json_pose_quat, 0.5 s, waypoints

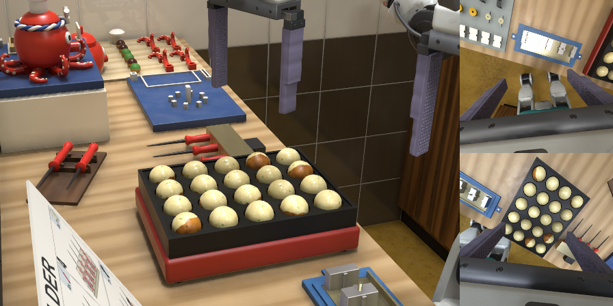R 365 -353 242, 0 0 -100, 0 -100 0, 128. L 372 -3 256, 0 0 -100, 0 -100 0, 128. Base. Camera 998 277 571, -62 -66 -43, -73 68 1
{"right": {"position": [0.365, -0.353, 0.242], "rotation": [0.000, -1.000, 0.001, 0.000], "gripper": 0.128}, "left": {"position": [0.372, -0.003, 0.256], "rotation": [0.000, -1.000, 0.000, 0.000], "gripper": 0.128}, "base": [0.000, 0.000, 0.000]}

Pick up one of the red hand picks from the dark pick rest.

{"right": {"position": [0.377, -0.424, 0.213], "rotation": [0.021, -0.976, 0.217, 0.023], "gripper": 0.090}}
